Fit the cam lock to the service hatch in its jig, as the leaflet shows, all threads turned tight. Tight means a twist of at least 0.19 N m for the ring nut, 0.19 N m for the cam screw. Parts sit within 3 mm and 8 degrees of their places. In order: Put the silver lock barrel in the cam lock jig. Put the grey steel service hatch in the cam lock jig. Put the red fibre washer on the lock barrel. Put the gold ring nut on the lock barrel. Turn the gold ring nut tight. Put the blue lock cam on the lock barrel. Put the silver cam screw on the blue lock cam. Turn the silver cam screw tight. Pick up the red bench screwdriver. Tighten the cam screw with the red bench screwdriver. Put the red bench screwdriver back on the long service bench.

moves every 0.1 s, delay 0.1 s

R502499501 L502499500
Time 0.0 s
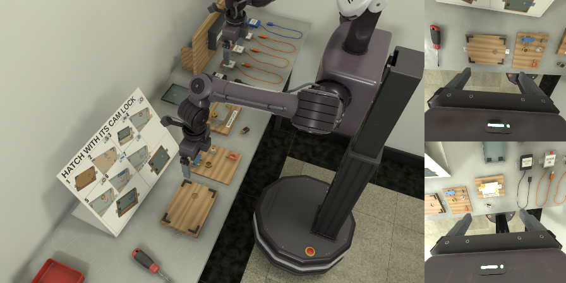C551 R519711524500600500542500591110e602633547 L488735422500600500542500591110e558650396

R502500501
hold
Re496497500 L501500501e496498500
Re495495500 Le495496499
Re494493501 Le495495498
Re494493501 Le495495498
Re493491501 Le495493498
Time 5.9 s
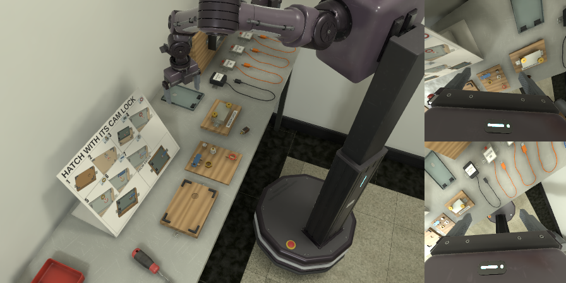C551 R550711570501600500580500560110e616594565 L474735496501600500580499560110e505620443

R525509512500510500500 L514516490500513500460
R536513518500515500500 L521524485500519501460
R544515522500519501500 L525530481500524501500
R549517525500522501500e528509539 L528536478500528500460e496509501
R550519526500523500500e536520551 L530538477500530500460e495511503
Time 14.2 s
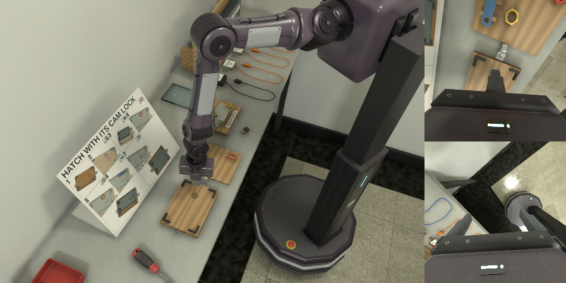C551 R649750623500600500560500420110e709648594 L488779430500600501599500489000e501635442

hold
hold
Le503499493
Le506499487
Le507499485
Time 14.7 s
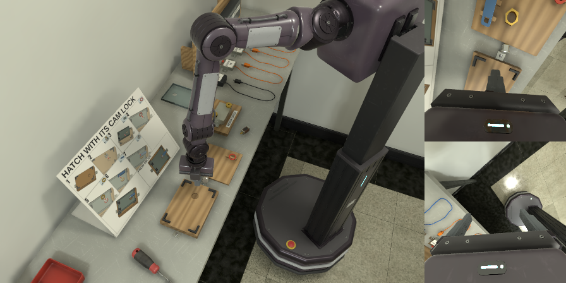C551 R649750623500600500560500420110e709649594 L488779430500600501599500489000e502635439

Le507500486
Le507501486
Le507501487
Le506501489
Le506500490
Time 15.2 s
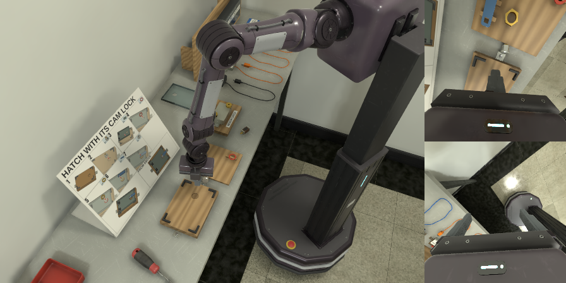C551 R649750623500600500560500420110e709648594 L488779430500600501599500489000e505635433

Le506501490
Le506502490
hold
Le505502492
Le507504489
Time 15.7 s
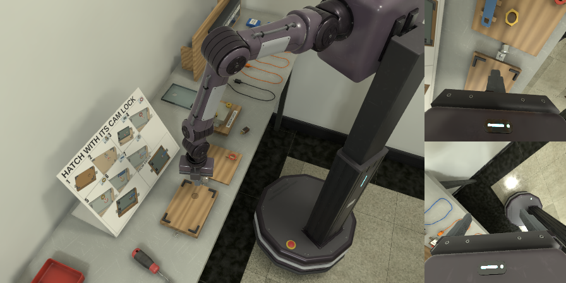C551 R649750623500600500560500420110e709648594 L488779430500600501599500489000e509636427

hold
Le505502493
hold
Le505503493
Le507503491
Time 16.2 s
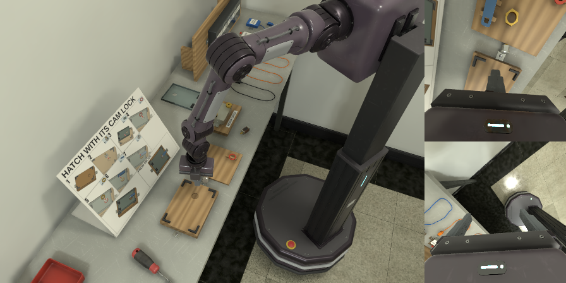C551 R649750623500600500560500420110e709648594 L488779431500600501599500489000e511637424

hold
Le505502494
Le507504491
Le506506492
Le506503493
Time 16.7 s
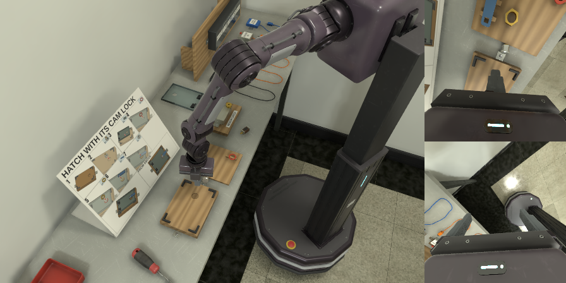C551 R649750623500600500560500420110e709649594 L488779430500600501599500489000e514639419

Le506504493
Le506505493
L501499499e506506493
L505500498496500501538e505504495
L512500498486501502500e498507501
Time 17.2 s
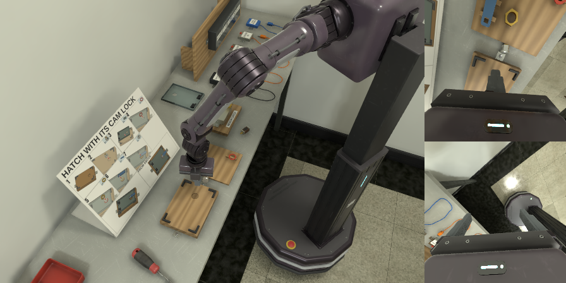C551 R649750623500600500560500420110e709648594 L488778430500600500599500489000e518641415

L517500500477502502500
L513499510473502503500
L509500518471503504500
L504499522470503505500
L503499521470503505500
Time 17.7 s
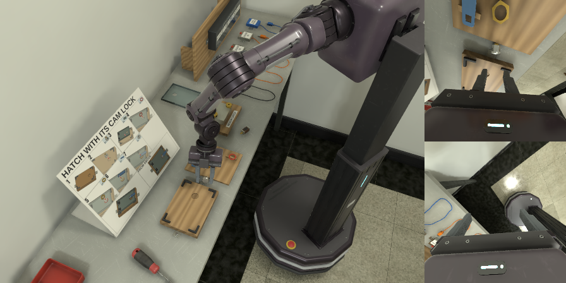C551 R649750623500600500560500420110e708648594 L494779434495592461599500485038e509650425

L503500520471503505500
L504503516476502505500e488543574
L504508509487501503500e496526551
L502509504e500513526
L502505499499500500500
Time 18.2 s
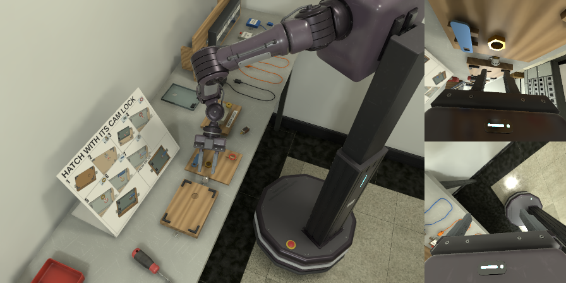C551 R649750624500600500560500420110e709648593 L495780443485565426598500481038e499672459

L501502498
hold
hold
hold
hold
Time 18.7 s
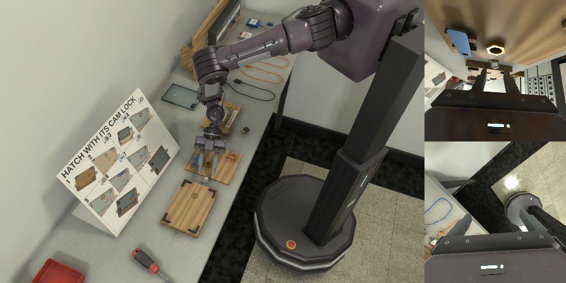C551 R649750623500600500560500420110e709648593 L495782443486565425598500481038e499673461

L500499500
hold
L500500499
hold
hold
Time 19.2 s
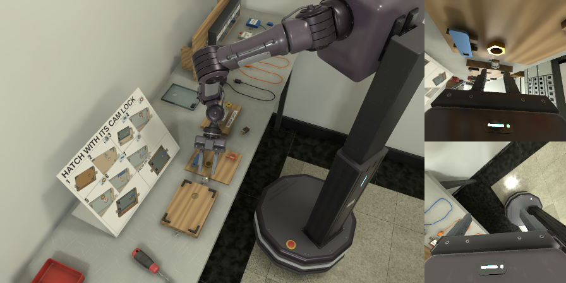C551 R649750623500600500560500420110e709648593 L495782443486565425598500481038e499673461

hold
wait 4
L500505496500498500494
L499511492500497501500
L499511492500497501500
L499508494500497500500
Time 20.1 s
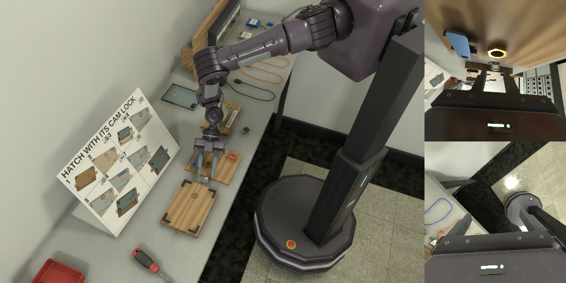C551 R649750624500600500560500420110e709648593 L495785442487564425599500483038e500674462

L500504496
L500501498
hold
hold
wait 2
L501501500
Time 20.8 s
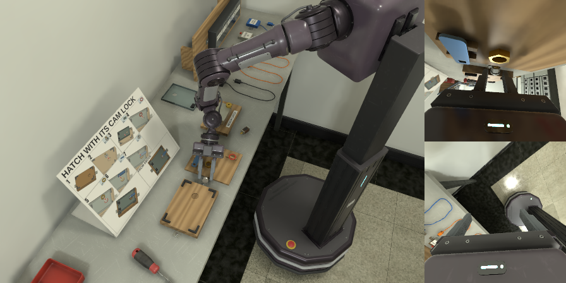C551 R649750624500600500560500420110e709648593 L494787440489564424599500486032e500676462

L501503499
L501504499
L501504499
L500503499
hold
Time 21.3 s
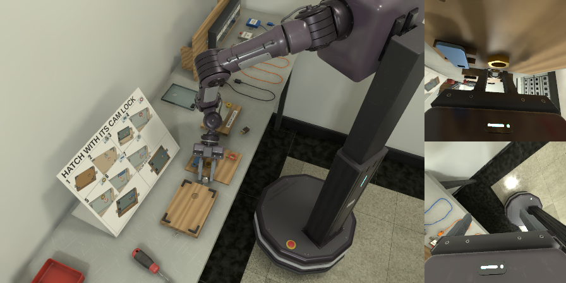C551 R649750624500600500560500420110e709648593 L494789440489564424599500486032e501677463

L501500499
hold
hold
L500500500501500500468
hold
L500499499500500500500
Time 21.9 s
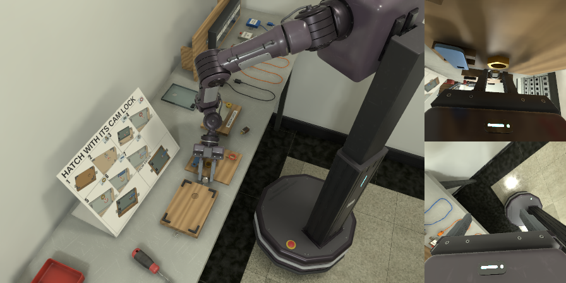C551 R649750624500600500560500420110e709648593 L494789440489565425599500486032e500677463

L501499499
hold
hold
L501493499
L500482498501501500500
L499479496506507499500
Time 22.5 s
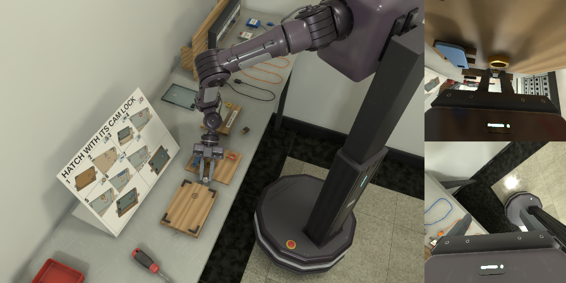C551 R649750624500600500560500420110e709648593 L494788440489565424599500486022e500676462

L498486494513516496500
L500493492518521494500
L500495491520523493500
L500495491519524491500
L499496492518524490500
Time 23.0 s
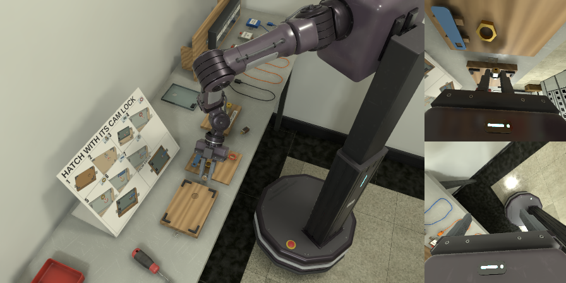C551 R649750623500600500560500420110e709648593 L494781437476584452588499453022e506654429

L498497492517524488500
L498497492516524487500
L498497492515524486500
L498498491514524484500
L499498490512524482500
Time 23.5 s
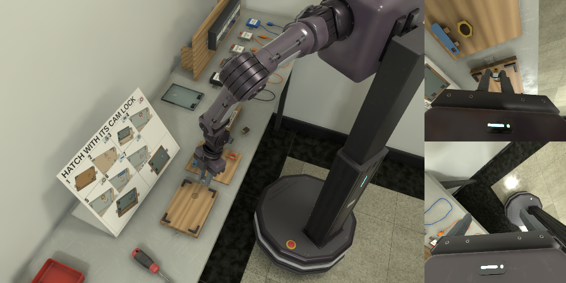C551 R649750623500600500560500420110e709648594 L493779432486598490558500419022e520641413

L500498490510524482500
L502499490507524481500
L502499490506524481500
L502499490504524480500
L502499489502524479500
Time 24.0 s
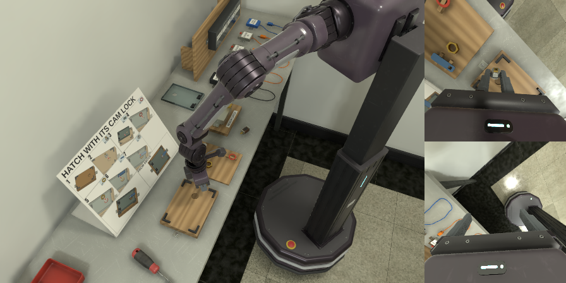C551 R649750623500600500560500420110e709648594 L493779427518598504520501402022e516643417

L502500489500524479500
L502500489498523480500
L503501489496524480500
L504502489494524480500
L502505492494519485500
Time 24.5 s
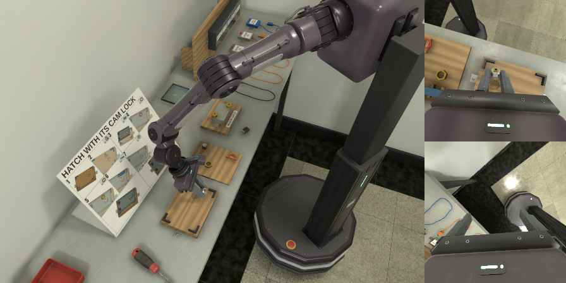C551 R649750623500600500560500420110e709648594 L493779421553584487475501403022e504661435

L500510496497510493500
L501510497499504498500
hold
hold
hold
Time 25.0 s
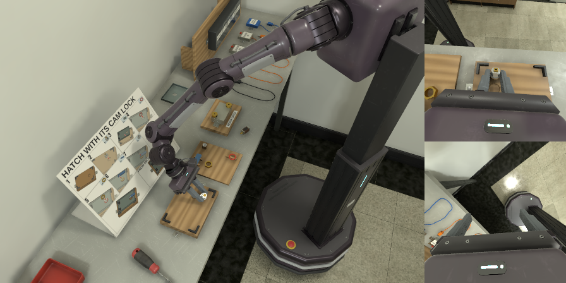C551 R649750623500600500560500420110e709648593 L493783419561574472458501409022e502676450

hold
hold
hold
hold
hold
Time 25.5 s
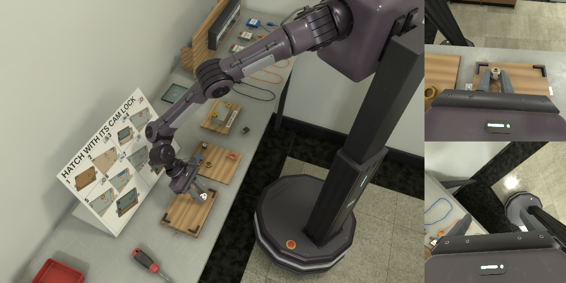C551 R649750623500600500560500420110e709648594 L493783419561574472458501409022e502676450

hold
L501500500
L501502500
L502504500
L502504499499500501500
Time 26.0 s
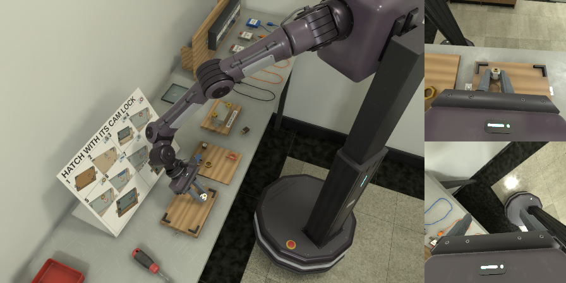C551 R649750623500600500560500420110e709648594 L493784419561574472458501409022e502676451

L502503499
L502501500500500500500
L501499500
hold
L501499499
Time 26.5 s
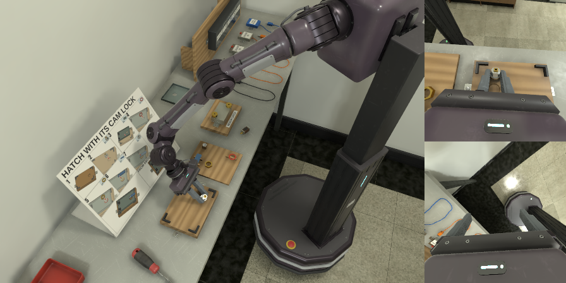C551 R649750623500600500560500420110e709648594 L493785419561574472458500409022e503677452

hold
hold
hold
L501499500500500500510
L501499500500500500508
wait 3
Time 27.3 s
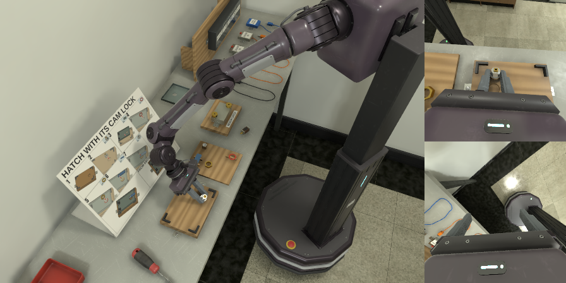C551 R649750623500600500560500420110e709648594 L493785419561574472458500409029e503677451

hold
L502495499
L502485499
L501481500501495502500
L501485502502485506500
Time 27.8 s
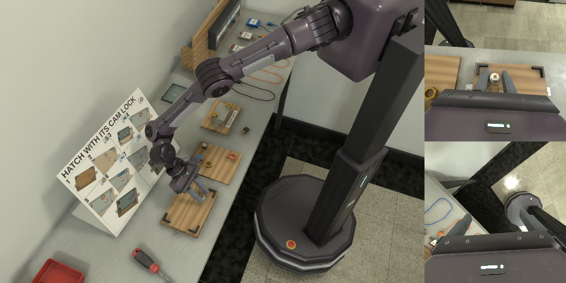C551 R649750623500600500560500420110e709648594 L493780419561575474461500408030e502671447

L501491503503477510500
L500495503503473513500
L499497504502470514500
L498496504500469514500
L498496503498470514500
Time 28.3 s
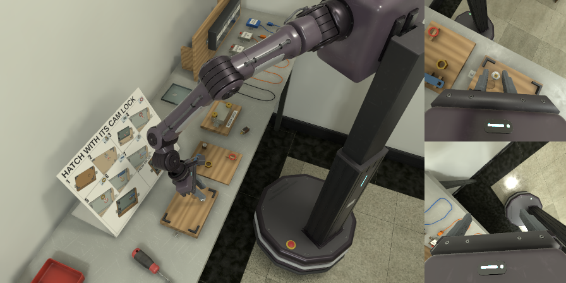C551 R649750623500600500560500420110e709648594 L493777421549587502506500400030e506657430

L499496503497469514500
L499497502496469513500
L500499499494469513500e517481482
L501500497492469512500
L501501497491469511500
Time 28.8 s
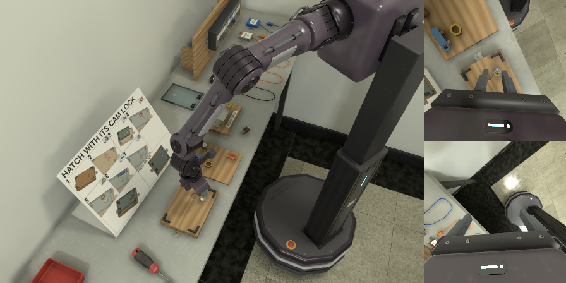C551 R649750623500600500560500420110e709648594 L492776421516598513565500424030e517640417

L501502496490470510500
L502501496489470508500
L502501496491475506500
L501500497495488503500
hold
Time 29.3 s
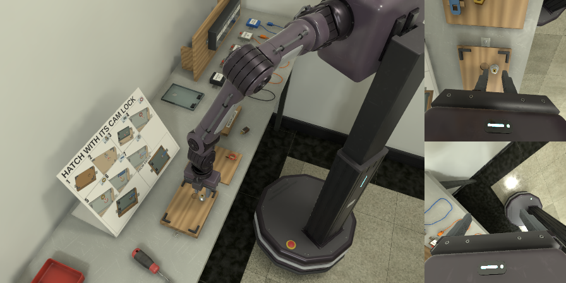C551 R649750623500600500560500420110e708648594 L492777420500600501592501461030e520637414

hold
L501500500500500500500
hold
L501499500
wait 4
L500506500
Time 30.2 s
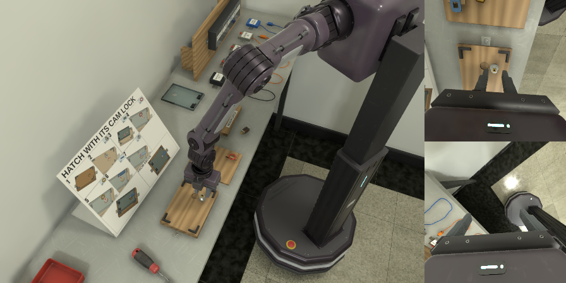C551 R649750623500600500560500420110e708648594 L492777420500600500592500461030e520637414

L499513500
L500514500500499500500
L500511500
L501508499500500500500
L502505499
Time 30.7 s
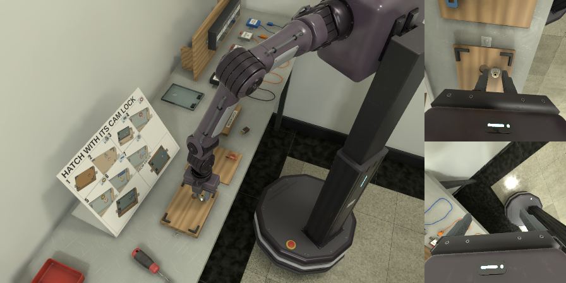C551 R649750623500600500560500420110e708648594 L492783420500600500592500462030e516641417

L501503499
L501502500
hold
hold
hold
L501499499500500500470
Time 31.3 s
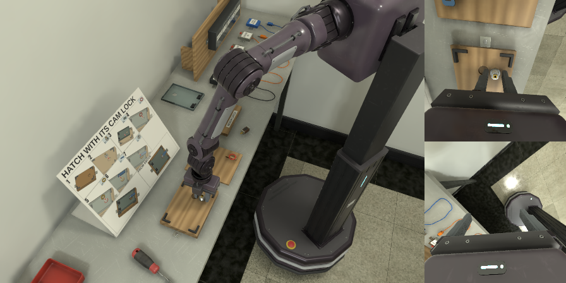C551 R649750623500600500560500420110e708648594 L492785420500600500592500462030e515643418

hold
hold
L501500500
hold
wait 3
L500496500
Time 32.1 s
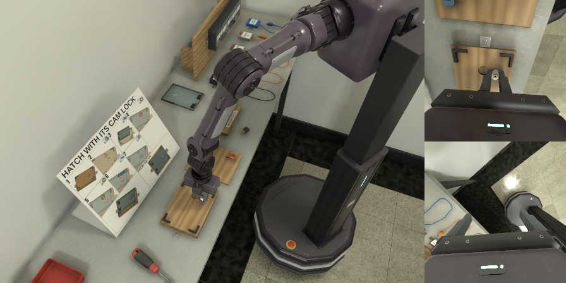C551 R649750623500600500560500420110e708648594 L492785420500600500592500462015e515643418

L497490501
L493489503
L489494505
L488499506
L490501505
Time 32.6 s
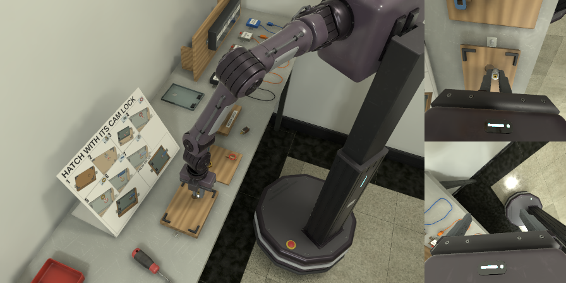C551 R649750623500600500560500420110e708648594 L488782422500600500592500462015e516641417

L494501502
hold
hold
hold
hold
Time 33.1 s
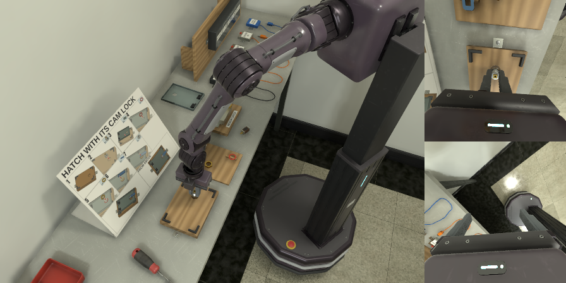C551 R649750623500600500560500420110e709648594 L485782423500600500592500462015e515643418

hold
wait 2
L502499499
hold
hold
L501499500
